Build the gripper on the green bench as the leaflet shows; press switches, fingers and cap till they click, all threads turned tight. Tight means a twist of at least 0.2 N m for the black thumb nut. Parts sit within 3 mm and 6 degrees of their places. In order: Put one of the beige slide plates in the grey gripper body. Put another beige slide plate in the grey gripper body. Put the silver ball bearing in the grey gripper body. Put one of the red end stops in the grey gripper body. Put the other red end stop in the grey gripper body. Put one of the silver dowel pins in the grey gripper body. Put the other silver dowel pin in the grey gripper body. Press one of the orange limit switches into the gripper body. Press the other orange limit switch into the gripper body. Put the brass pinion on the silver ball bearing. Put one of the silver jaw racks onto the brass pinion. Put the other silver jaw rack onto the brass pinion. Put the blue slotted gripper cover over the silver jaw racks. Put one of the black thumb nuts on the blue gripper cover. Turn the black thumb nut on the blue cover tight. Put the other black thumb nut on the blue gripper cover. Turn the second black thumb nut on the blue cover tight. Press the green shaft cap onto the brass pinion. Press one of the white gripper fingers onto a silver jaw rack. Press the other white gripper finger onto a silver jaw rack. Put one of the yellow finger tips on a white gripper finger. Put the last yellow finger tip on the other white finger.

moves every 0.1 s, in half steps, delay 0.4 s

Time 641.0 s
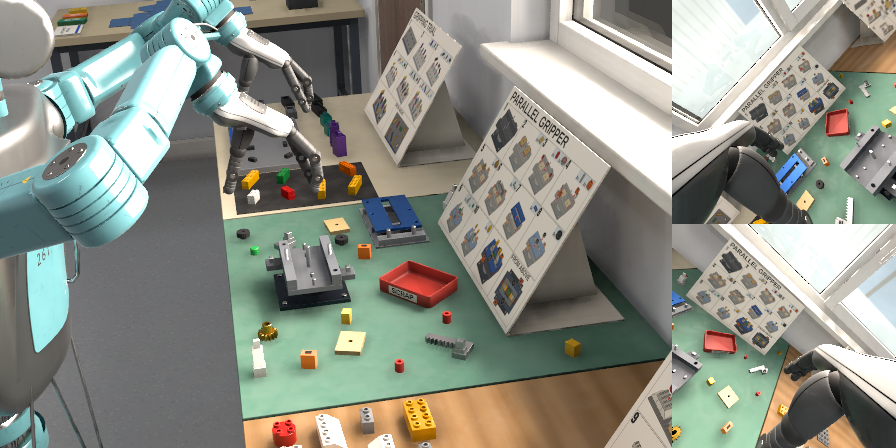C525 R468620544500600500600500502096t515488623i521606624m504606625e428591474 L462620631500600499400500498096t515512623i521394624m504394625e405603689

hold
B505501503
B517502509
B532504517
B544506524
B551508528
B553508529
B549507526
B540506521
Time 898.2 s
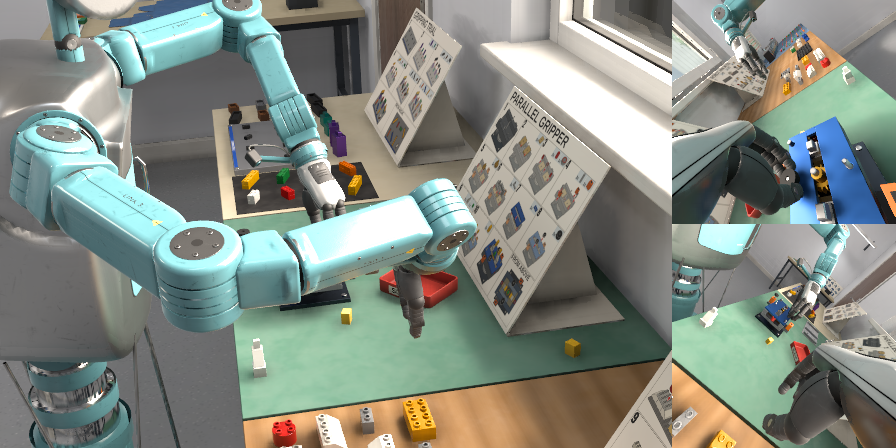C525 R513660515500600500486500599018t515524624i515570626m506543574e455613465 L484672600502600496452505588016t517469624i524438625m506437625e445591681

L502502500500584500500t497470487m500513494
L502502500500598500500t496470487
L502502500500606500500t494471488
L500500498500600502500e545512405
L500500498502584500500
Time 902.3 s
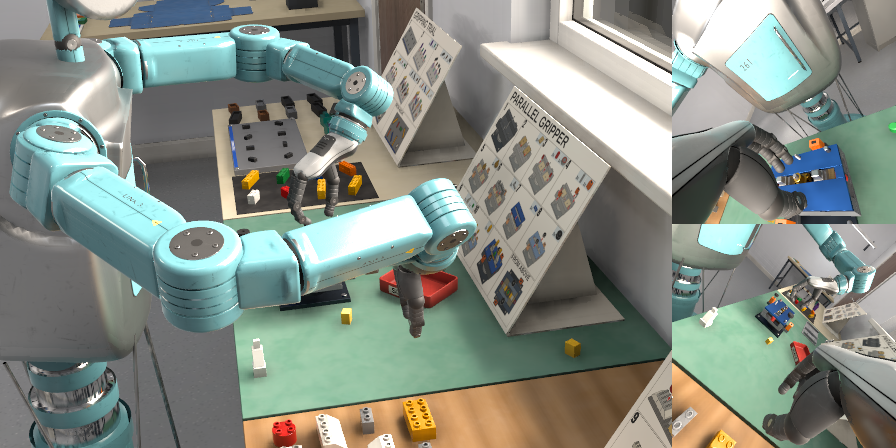C525 R513660515500600500486500599018t515524624i515570626m506543574e455614465 L479661606496600497577505563037t515479625i524427626m506427625e453607669

R500502500 L500502500
Re499492504 Le496496497
R500502500e497486506 Le495490493
Re497482508 L500500500e493486491
Re497482510 Le493486489
Re496478512 Le492482487
Re496476514 Le490480485
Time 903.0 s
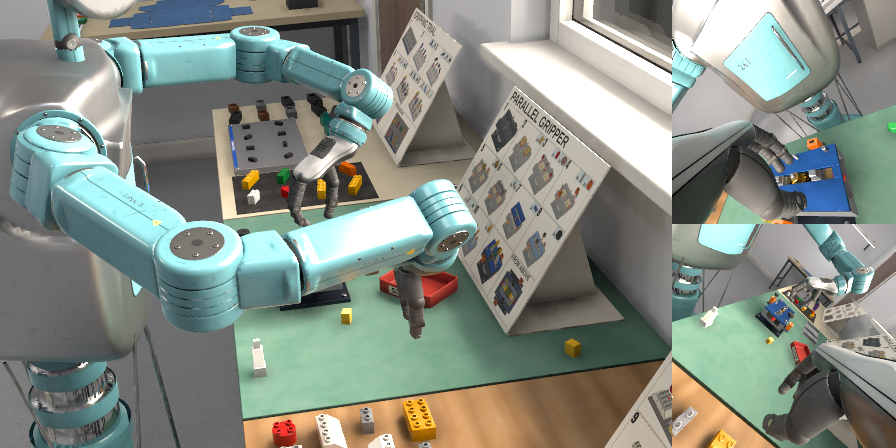C525 R513660515500600500486500599018t515524624i515570626m506543574e455612465 L479661606496600497578505563037t515479625i524427626m506427625e452606668

Re498474514 Le490478483
Re498474514 Le490478483
Re498476516 Le490480483
Re498476516 Le490480481
Re498476516 Le490480481
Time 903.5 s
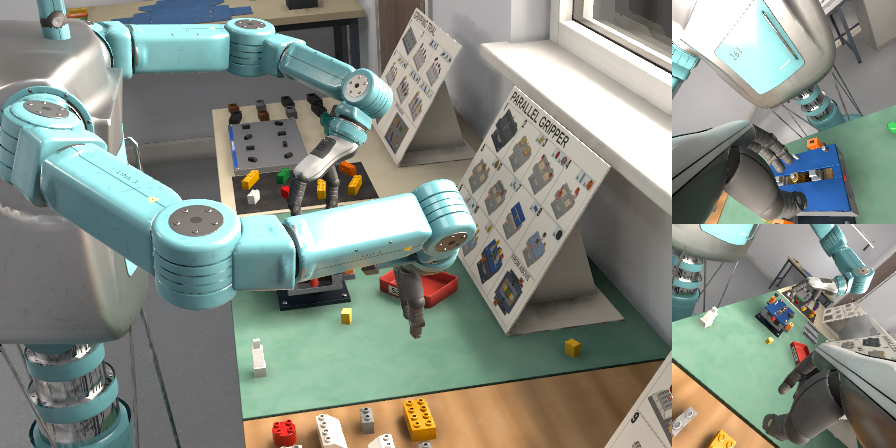C525 R513660515500600500486500599018t515524624i515570626m506543574e454606468 L479661606496600497577505563037t515479625i524427626m506427625e450601664

R500500500e498478514 L500500500e492482483
Re498482512 L500498500e494484487
R500498500e499486510 L500498500e495488489
Re499490508 Le497492494
hold
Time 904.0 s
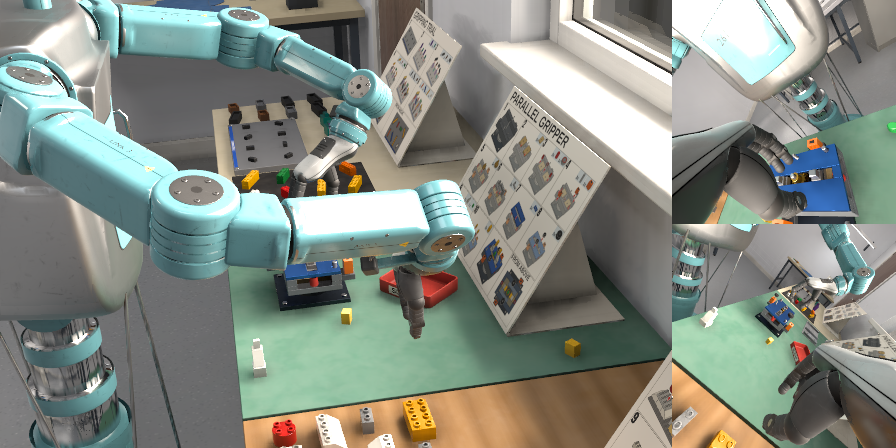C525 R513661515499600500486500599018t515524624i515570626m506543574e454600473 L479661606496600497577505563037t515479625i524427626m506427625e448596659

hold
hold
hold
hold
L497498504
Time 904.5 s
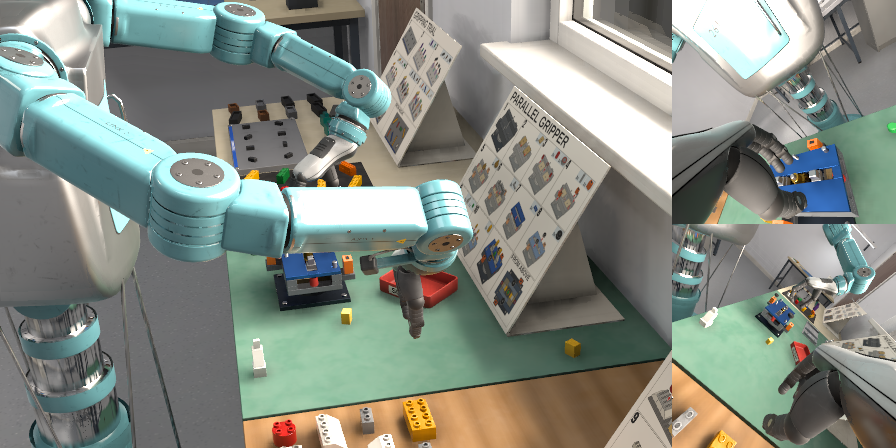C525 R513661515500600500486500599018t515524624i515570626m506543574e454598474 L479661606496600497578505563037t515479625i524427626m506427625e447594657

L483496522
L466496542500498500500
L449498564
L437504576e454490591
L433510582498498502500e446490590
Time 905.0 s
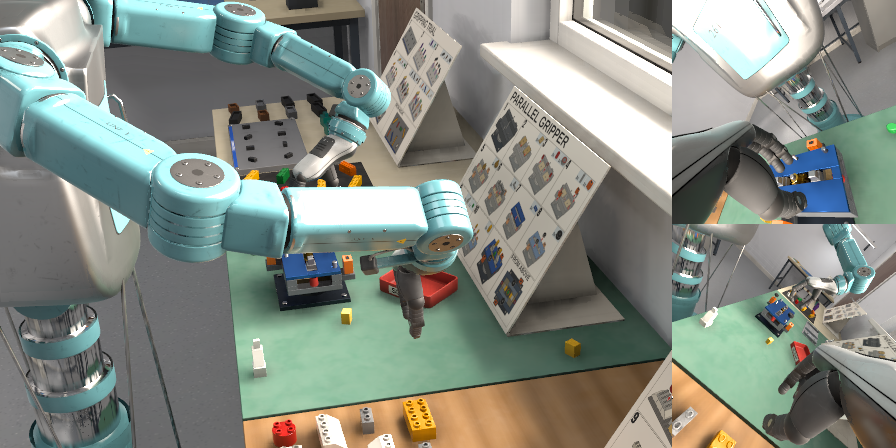C525 R513661515500600500486500599018t515524624i515570626m506543574e454598474 L478661608496600497578505563037t515479625i524427626m506427625e446594660

L431516582e441494583
L431522582
L433528582
L435536580502498502500
L437542576
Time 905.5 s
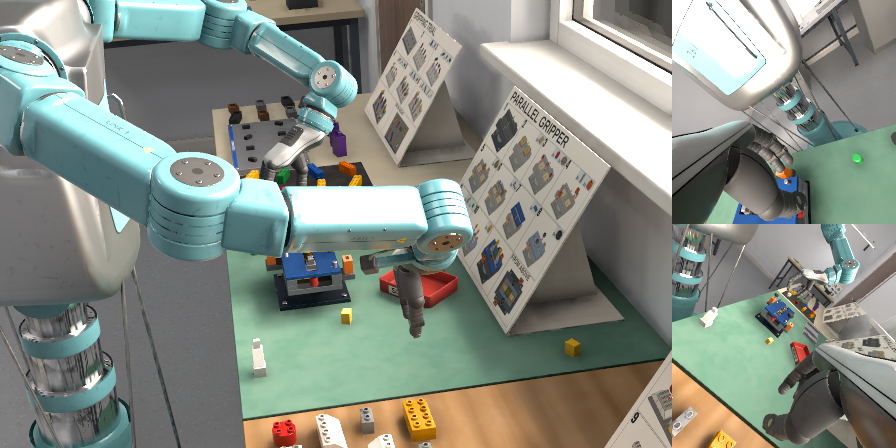C525 R513660515500600500486500599018t515524624i515570626m506543574e454597474 L462663627497600496576505564037t515479625i524427626m506427625e433592683

L444552569500498500500e447506535
L452558558
L469556538
L483546520
L495526507
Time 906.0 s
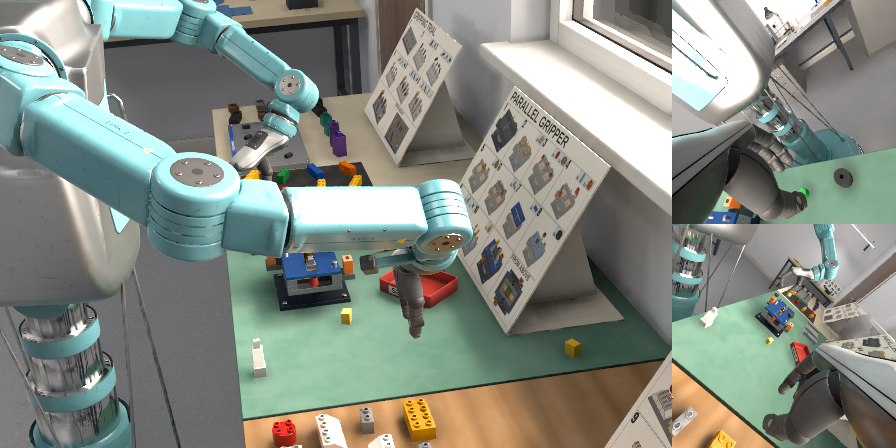C525 R513660515500600500486500599018t515524624i515570626m506543574e454597474 L445673648496600496575505565037t515479625i524427626m506427625e417593697

L498508502
hold
hold
L502514500
L502530500
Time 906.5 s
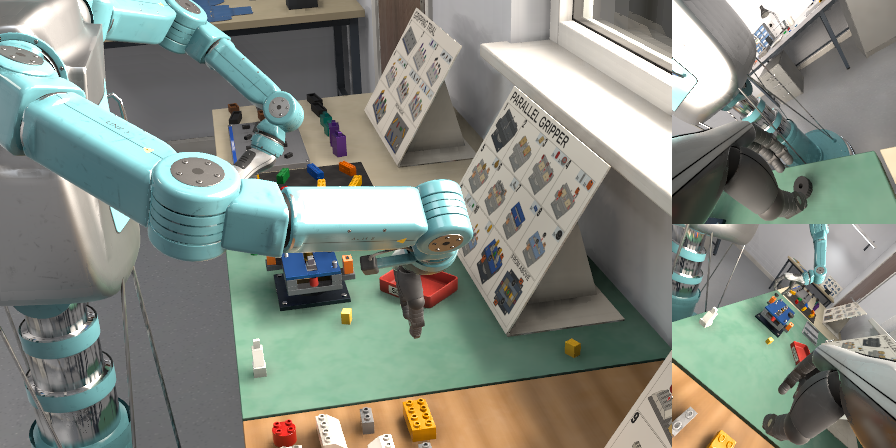C525 R513660515500600500486500599018t515524624i515570626m506543574e454597474 L440683654496600496575505566037t515479625i524427626m506427625e413597698

L500532500
L500524500
L500514500
hold
hold
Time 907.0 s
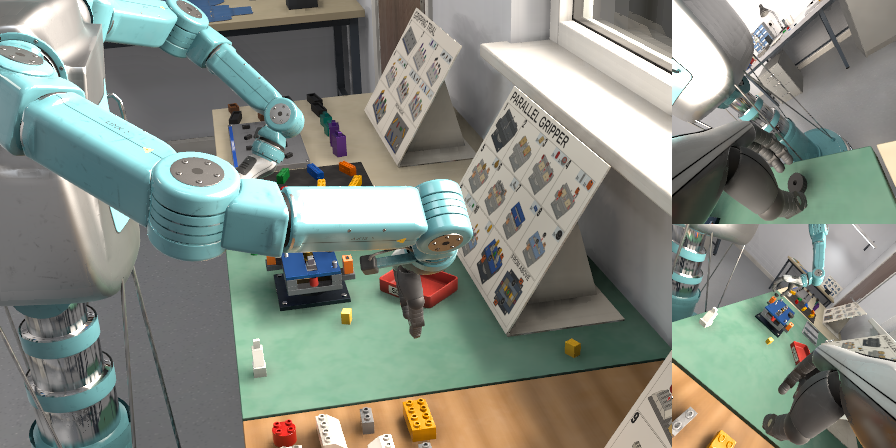C525 R513660515500600500486500599018t515524624i515570626m506543574e454597474 L440688654496600496575505566037t515479625i524427626m506427625e414599697

Lt500501500
Lt500496500i500503500m500503500
Lt500494500i500506500m500505500
Lm500505500
Lt500495500i500506500m500505500
Lt500495500i500506500m500505500
Lt500495500i500506500m500505500
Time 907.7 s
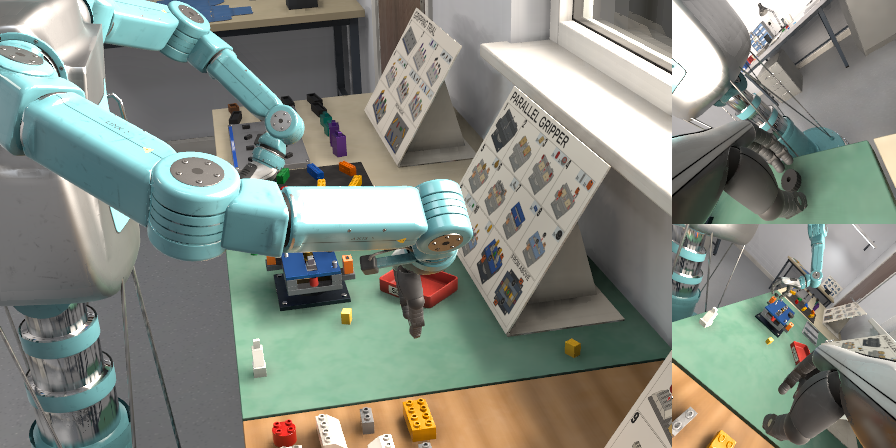C525 R513660515500600500486500599018t515524624i515570626m506543574e454597474 L440689654496600497575505566035t515478625i524428626m506428625e415600696

Lt500495500i500506500m500505500
Lt500498499i500502499m500501499
Lt500491497i499504498m500504498
Lt501483494i498507497m500506496
L500498500t502479493i498510497m500509496
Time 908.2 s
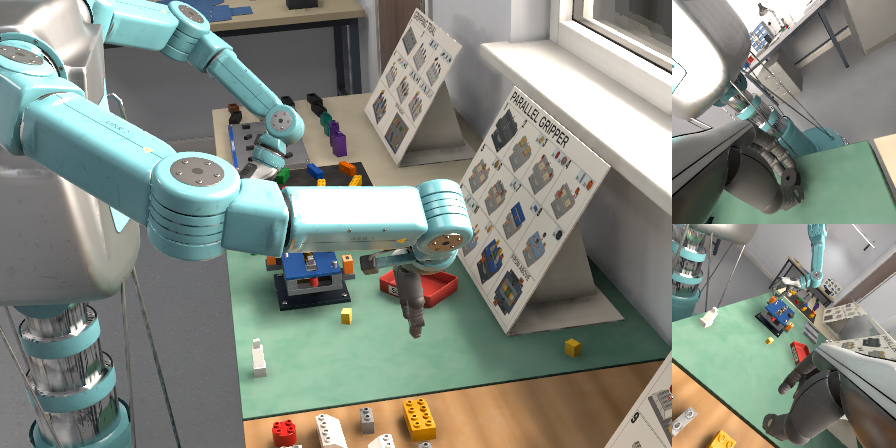C525 R513660515500600500486500599018t515524624i515570626m506543574e454597474 L440689654496600496575505566020t515471625i524436626m506435626e415600696

L500484500t502481494
L500468500
L500460500e496474512
L500462500
L500476500
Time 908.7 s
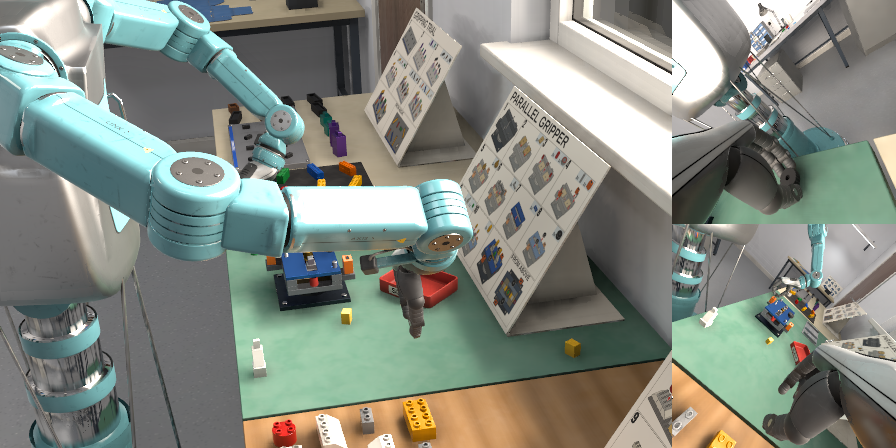C525 R513660515500600500486500599018t515524624i515570626m506543574e454597474 L440689654496600496575505566017t515469624i524437625m506436625e414600697

L500492500
hold
hold
L511484479
L520470454
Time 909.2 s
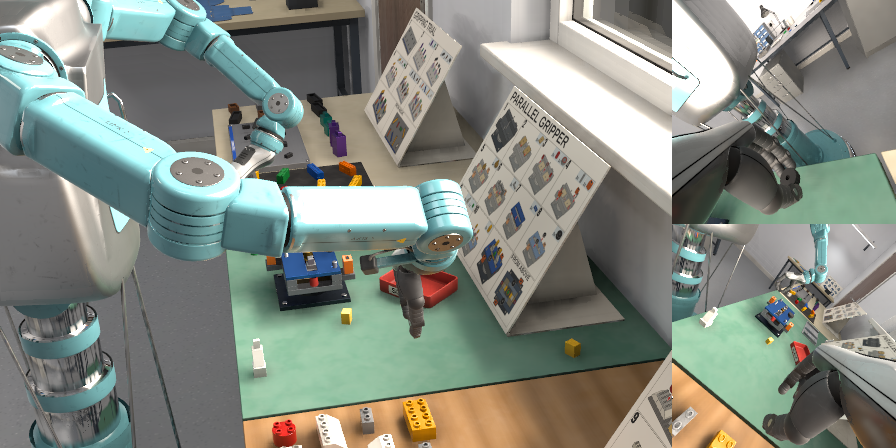C525 R513660515500600500486500599018t515524624i515570626m506543574e454597474 L440681654496600497575505566017t515469624i524438625m506436625e413595699

L531458432502502500500
L537454418
L542454413e558490459
L542456409e561486454
L543460407500502500500
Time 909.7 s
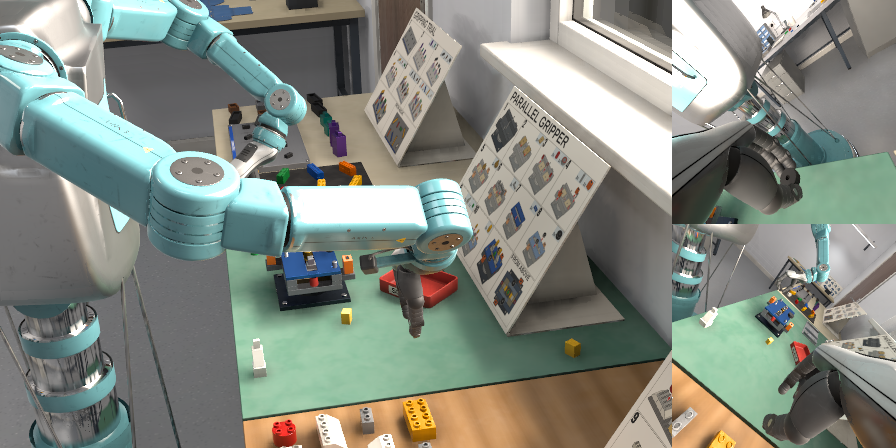C525 R513660515500600500486500599018t515524624i515570626m506543574e454597474 L443676647496600497575505565017t515469624i524438625m506436625e418595696

L543464405
L543470405500502500500
L545476405e555498423
L542492409500502500500e549502416
L539508416t503481494m499508497e539510418
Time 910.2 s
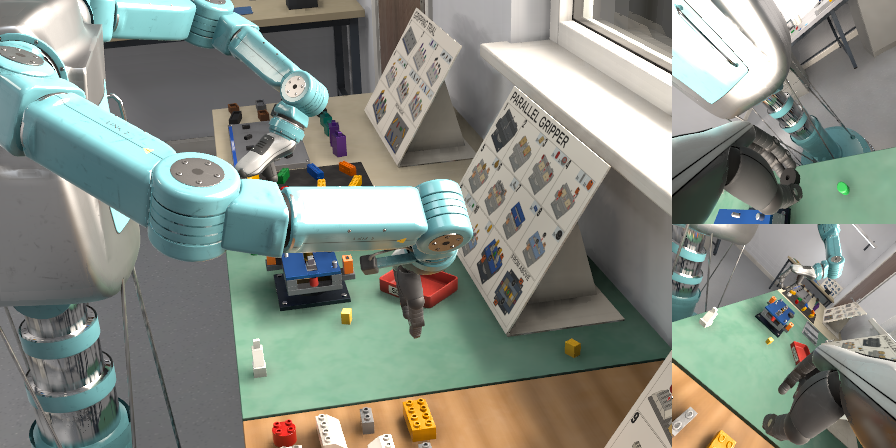C525 R513660515500600500486500599018t515524624i515570626m506543574e454597474 L454665623496600498577505564017t515469624i524438625m506436625e434593682

L526524443
L514532472
L505522491
hold
hold
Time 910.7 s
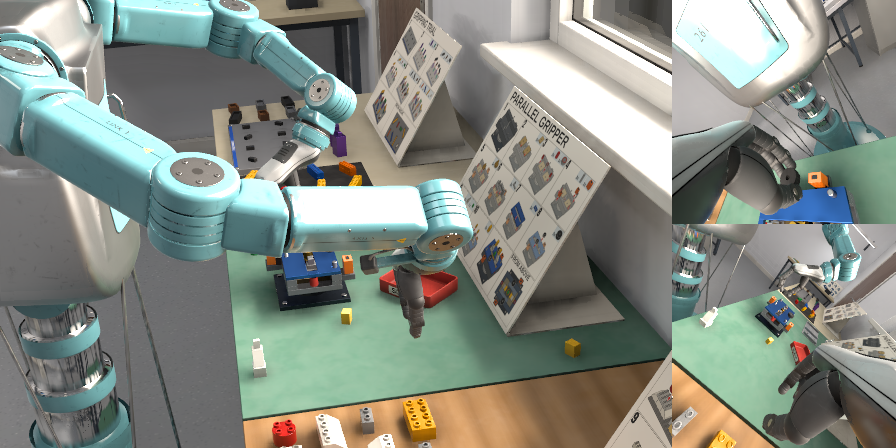C525 R513661515500600500486500599018t515524624i515570626m506543574e454597474 L465662599495600498578505563017t515469624i524437625m506436625e445595662

hold
L500506500
L498512500502500498500
L498512500
L500510500
L500508500
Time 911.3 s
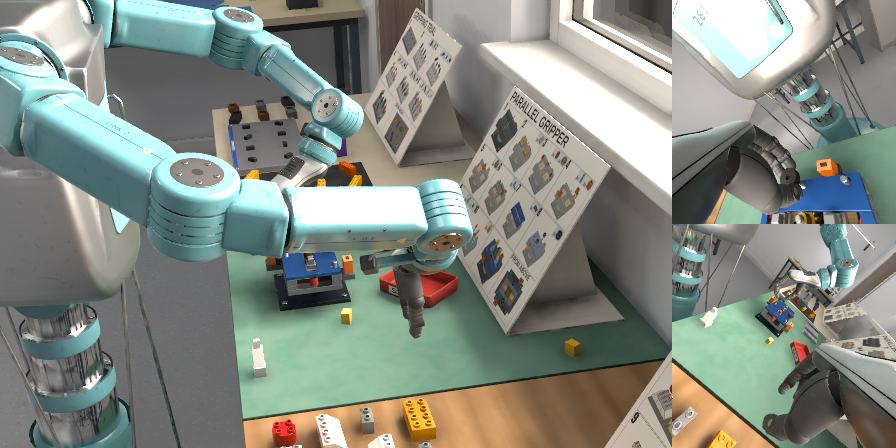C525 R513660515500600500486500599018t515524624i515570626m506543574e454597474 L466666597495600498577505563017t515469624i524437625m506436625e445597660

L500508500
L500506500
hold
hold
hold
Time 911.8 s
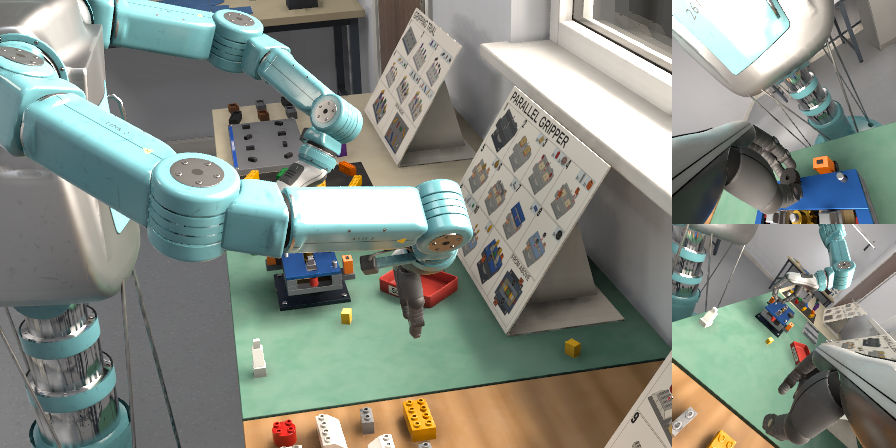C525 R513660515500600500486500599018t515524624i515570626m506543574e454597474 L466669597496600499577504563017t515469624i524437625m506436625e445598659

L500506500500500502500
L500512500
L500510500500500502500
L500504500
hold
hold
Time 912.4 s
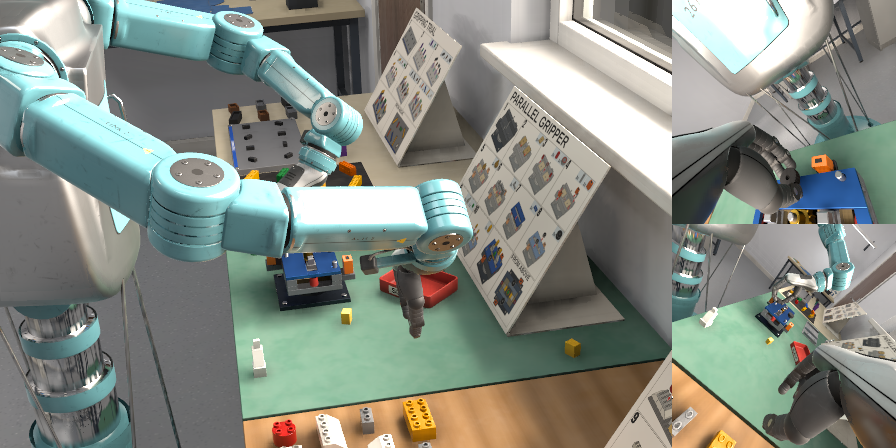C525 R513660515500600500486500599018t515524624i515570626m506543574e454597474 L466670597495600499577504563017t515469624i524437625m506436625e445599658

L500502500500528500500
L500502498500558500500e519496436
L500504498502582500500
L500504498502592500500
L500502498500586500500
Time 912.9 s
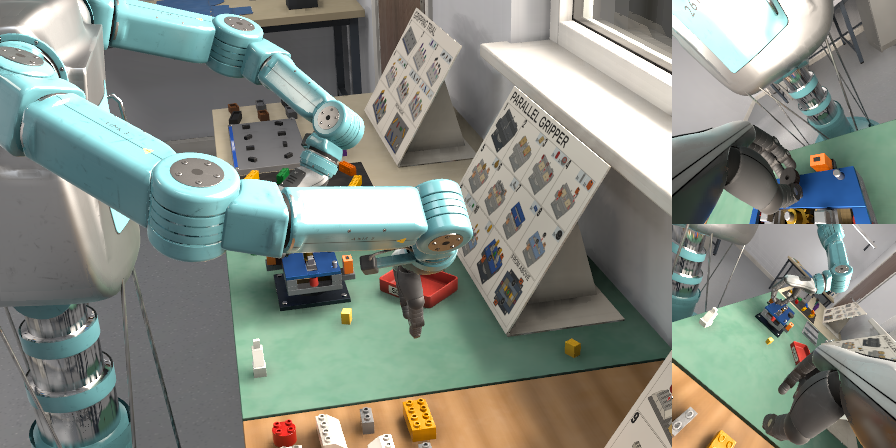C525 R513660515500600500486500599018t515524624i515570626m506543574e454597474 L466671597495600499582505557017t516469624i524437625m506436625e446600656

L500502498500572500500t501482494i498511496m500507498e499508443
L500502500502544500500
hold
hold
Lt500486496i499508498m500505499
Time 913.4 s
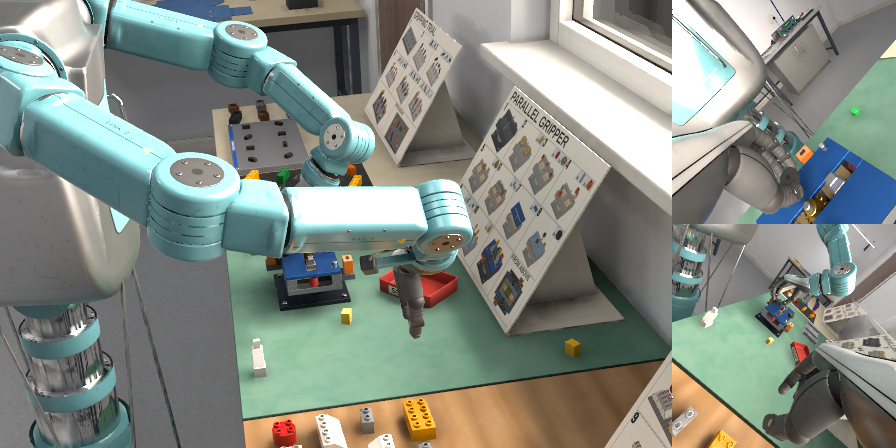C525 R513660515500600500486500599018t515524624i515570626m506543574e454597474 L466671597495600502599505488017t517469624i524437625m506437625e449599636

Lt500495499i500503500m500502500
Lt500501500i500499500m500499500
Lt500501500i500499500
Lt500502500i499498500m500498500
Lt500502500i500498500m500498500
Lt500504500i500496500m500496500
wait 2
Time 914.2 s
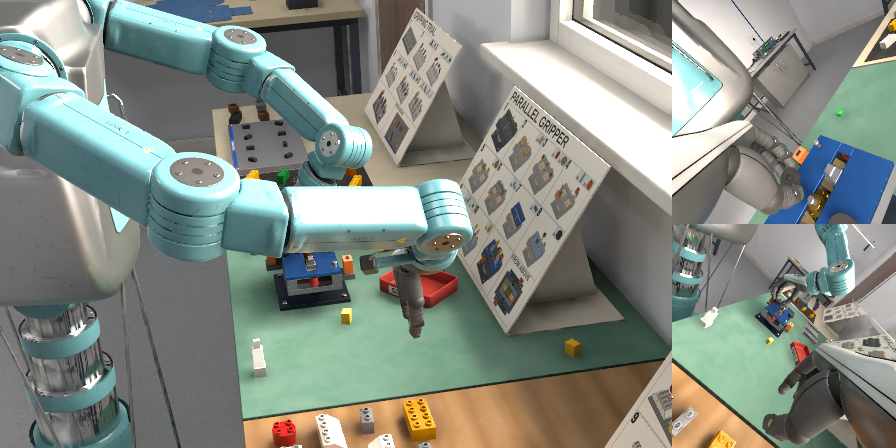C525 R513660515500600500486500599018t515524624i515570626m506543574e454597474 L466671597495600504598505481021t516471624i524435626m506435625e448600634

Lt499501500
L500500500500496500500m501499500
L500496500498470500500e496512528
L500494500498438500500
L499494504500412500500
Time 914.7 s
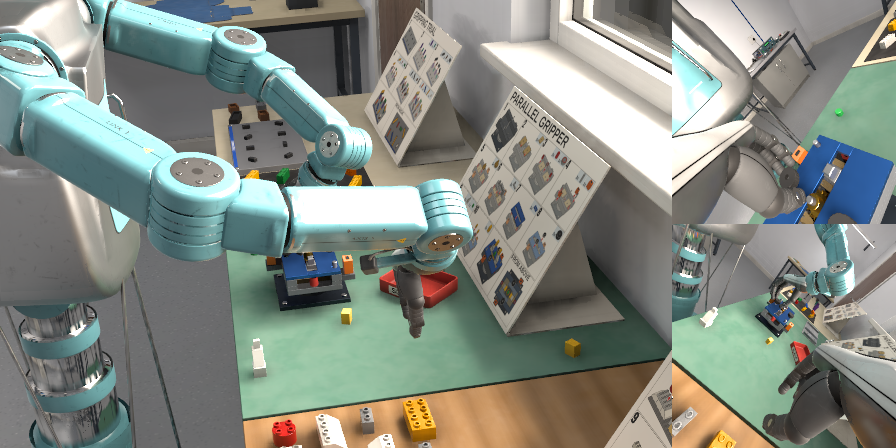C525 R513660515500600500486500599018t515524624i515570626m506543574e454597474 L466671597495600504598505481029t516475624i524431626m506431625e448600634

L499494504500398500500
L500496502498394500500
L500498502498392498500
L498500502498392500500e447510608
L498500502498392500500
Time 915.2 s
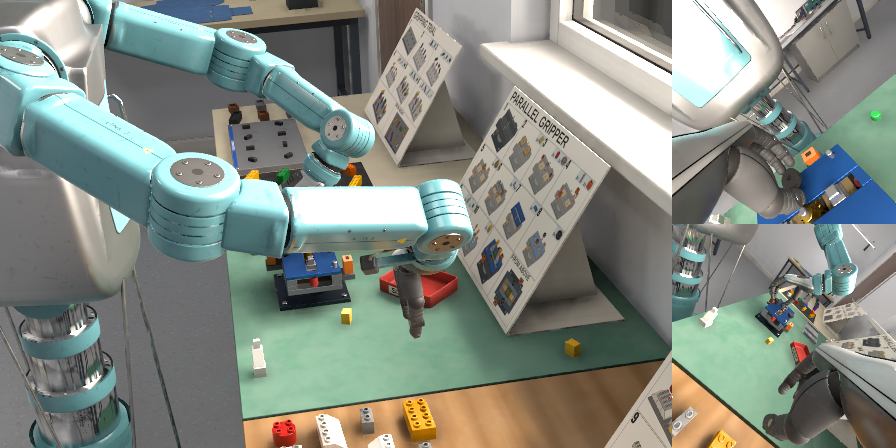C525 R513660515500600500486500599018t515524624i515570626m506543574e454597474 L466670597495600501592504540029t515475624i524431626m507430625e445604650

L498500502498398498500
L496500499498406498500
L496498497496412497500e455506551
L494498497496414499500e443542533
L494498497498412500500e432576513
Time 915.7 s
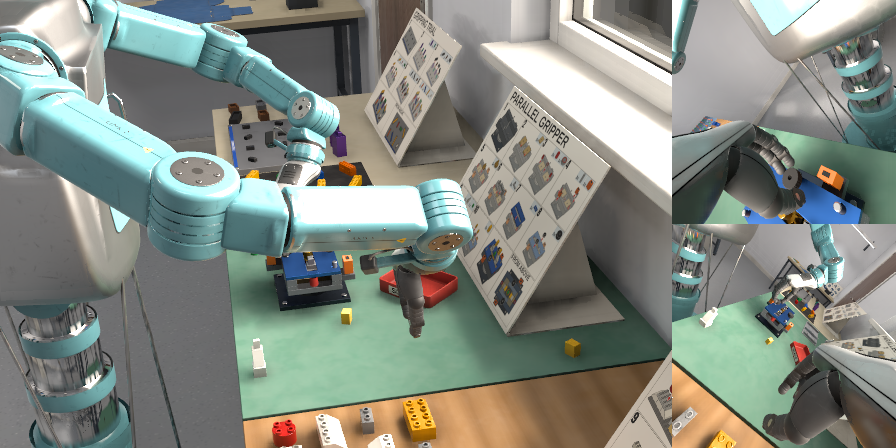C525 R513660515500600500486500599018t515524624i515570626m506543574e454597474 L466670598498600497518503598029t515475624i524431626m507430625e433606677

L498500498500408498500
L500498498500402498500
L503498496500396498500
L502498498500392498500
L500500498500390498500
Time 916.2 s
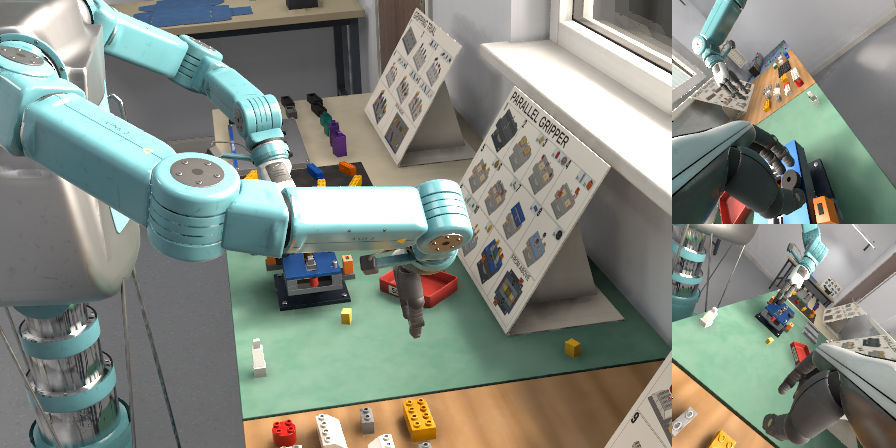C525 R513660515500600500486500599018t515524624i515570626m506543574e454597474 L465670597502600496441504581029t515475624i524431626m507430625e418618683

L500502498502392498500
L498506498502402500500
L496508497504418501500
L498506498504450501500
L498504498
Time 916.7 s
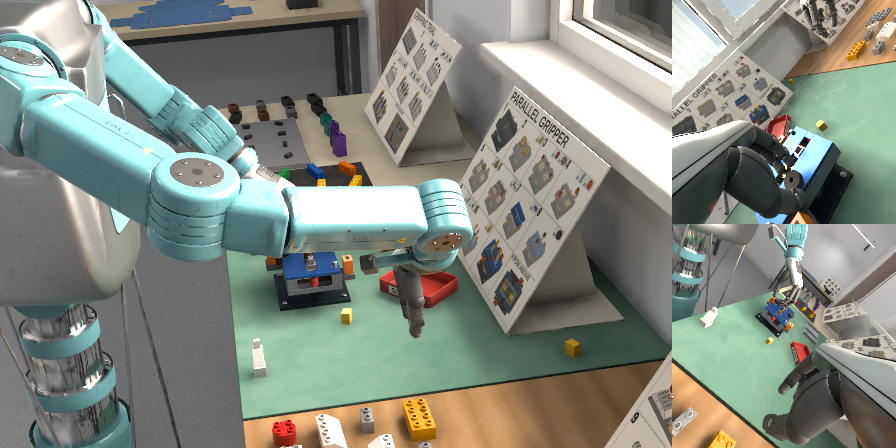C525 R513660515500600500486500599018t515524624i515570626m506543574e454597474 L466669597505600499400505496029t515475624i524431626m507430625e411638663

hold
hold
hold
hold
Lt500495500i499506500m500505500
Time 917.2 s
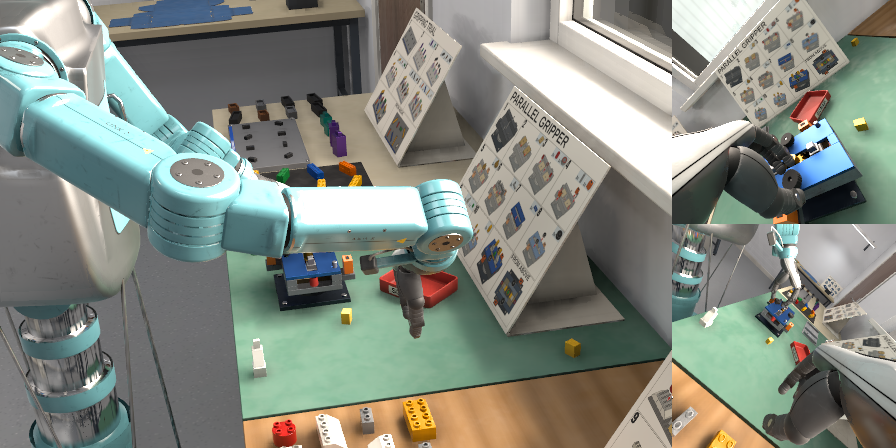C525 R513660515500600500486500599018t515524624i515570626m506543574e454597474 L465671597505600502409505458029t515475624i524431626m507430625e410642650

hold
Lt500495500i500506500m500505500
Lt500495500i500502500m500505500
Lt500498499i500503499m500501499
Lt500491497i499506498m500504498
Lt501486495i499509497m499506497
Lt501487496
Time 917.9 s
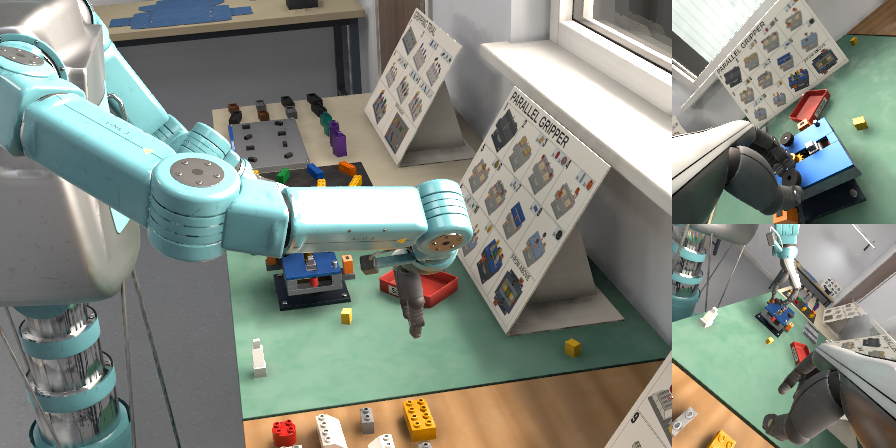C525 R513660515500600500486500599018t515524624i515570626m506543574e454597474 L465671597505600502409505459020t515471625i524436626m507436626e410642650

L500500500500512500500e504492517
L500500500500540500500m500506498
L500500500500570500500
R500500500 L500500502500590500500e503460601
L500500502500600500500t501486496i498508498
L500500502500602502500t501484496i498509498m500506498
L500500502498604502500t502482495i498510497m500507497
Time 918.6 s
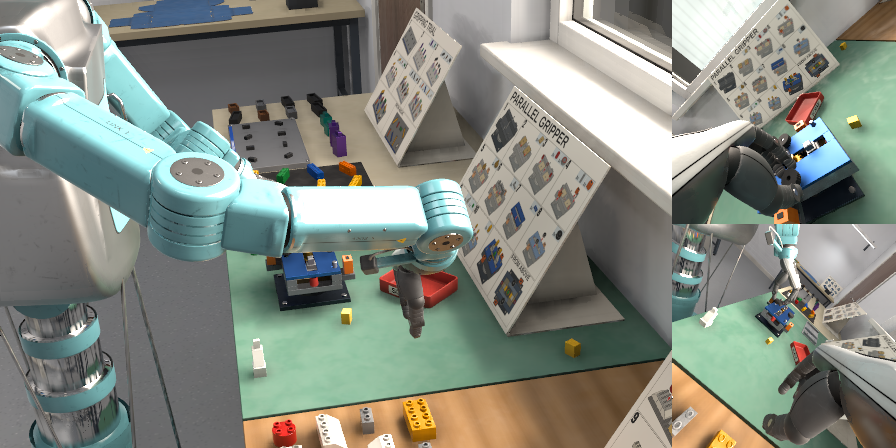C525 R513660515500600500486500599018t515524624i515570626m506543574e454597474 L465671597505600502403505477018t515470624i524437625m506436625e410639659

L500502502498604502500t502482494m500508497e538416564
L500502502500600502500
L502502502500592502500
L502502502500588502500
L502502502500586502500
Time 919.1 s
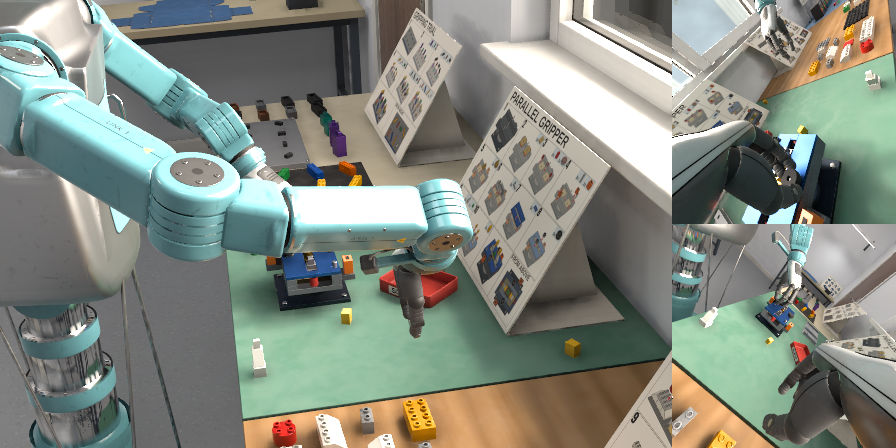C525 R513660515500600500486500599018t515524624i515570626m506543574e454597474 L465671597504600498424505564017t515469624i524438626m506436625e415622682

L504502501500586502500
L502502500500592502500
L502502500500600500500
L502502498500604500500
L502502498502604500500
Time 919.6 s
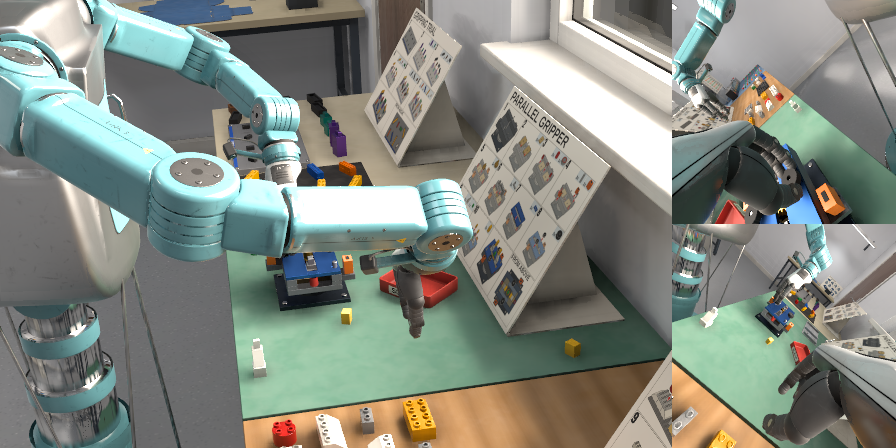C525 R513660515500600500486500599018t515524624i515570626m506543574e454597474 L466671597500600496496504600017t516469624i524437626m506436625e429609679

L502502498502604500500
L500502498502604500500
L500502498502598500500
L500500498504584501500e521480414
L500500498504558501500
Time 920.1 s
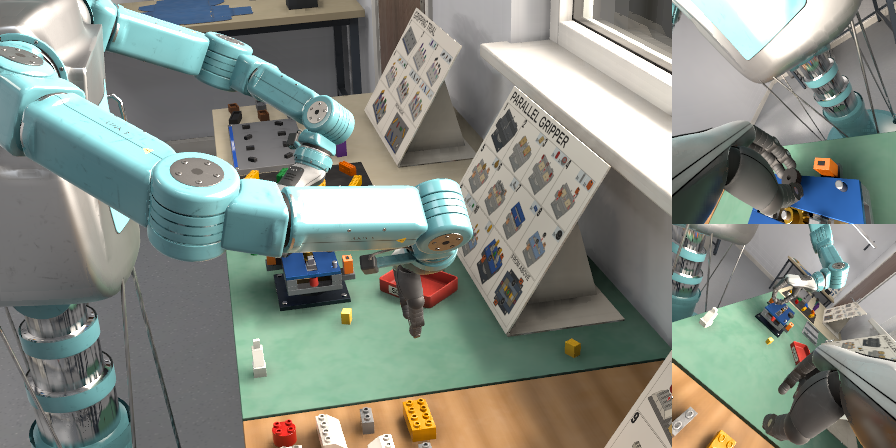C525 R513660515500600500486500599018t515524624i515570626m506543574e454597474 L466671597496600496577505564017t517469624i524437626m506437625e442608657

L500500498502528500500t499483494i498512496
L500502500
hold
Lt500484495i498511496
Lt500492498i499505499m500504499
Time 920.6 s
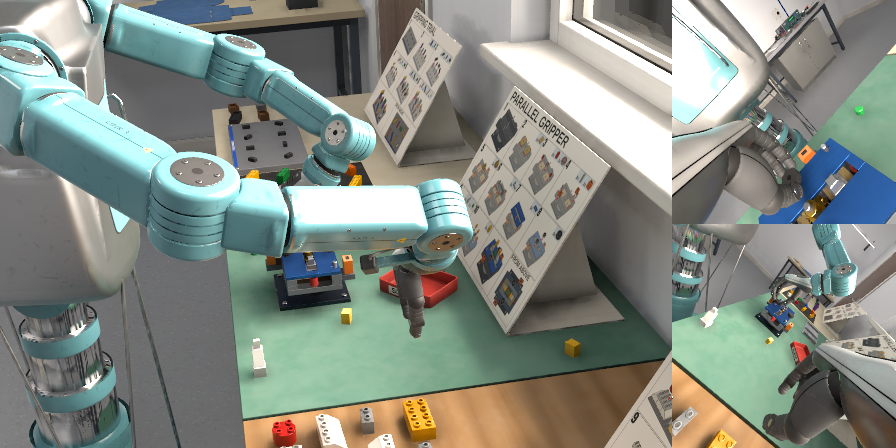C525 R513660515500600500486500599018t515524624i515570626m506543574e454597474 L466671597494600500600506498017t517469624i524437626m506437625e447604639

Lt501500500i500499500m500500501
Lt500501500m500499500
Lt500501500i500498500m500498500
Lt500502500i500498500m500498499
Lt500503500i500497500m500497500
L500500500t500504500i500497500m500496500
Lt500502500i500496500m500498500
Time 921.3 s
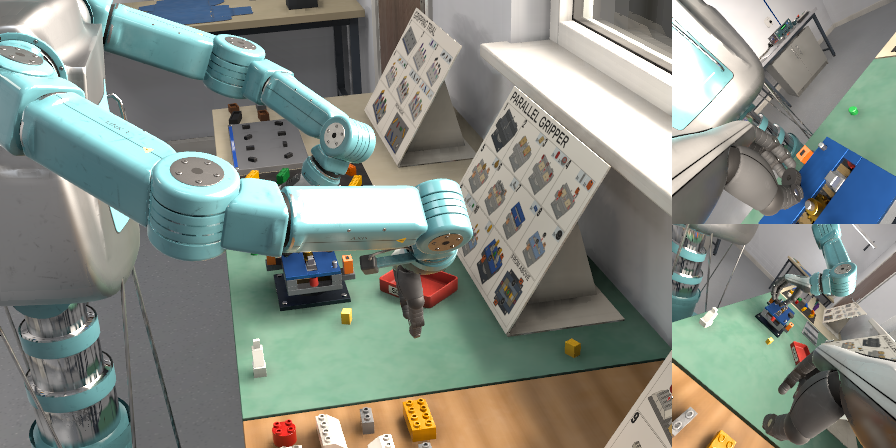C525 R513660515500600500486500599018t515524624i515570626m506543574e454597474 L466671597494600500600506497021t516471624i525435626m506434625e447604639

Lt500502500m500499500
Li499499500
L500498500500480500500
L500496500500452498500
L500494502500426500500e486508575
L499494504500408500500
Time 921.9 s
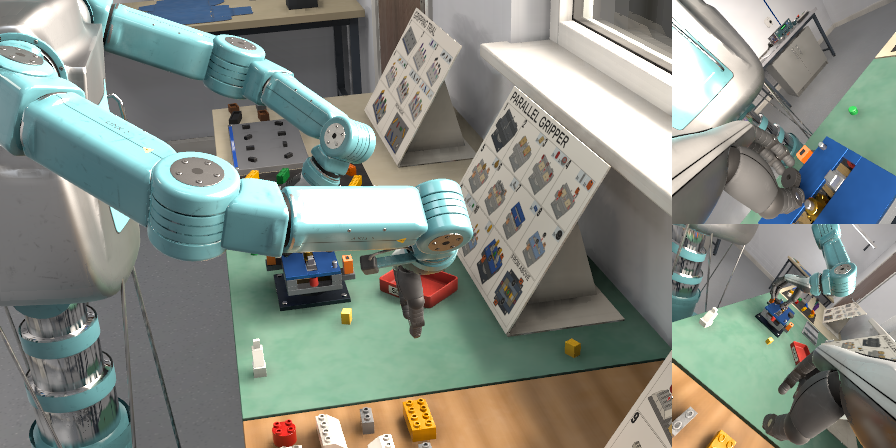C525 R513660515500600500486500599018t515524624i515570626m506543574e454597474 L466671597494600500600506497029t516475624i525430626m506431625e447604639

L497496504500400500500
L498498502498396500500e452516605
L498500502498396500500
L498500502498396500500
L498500502498400500500e447500580
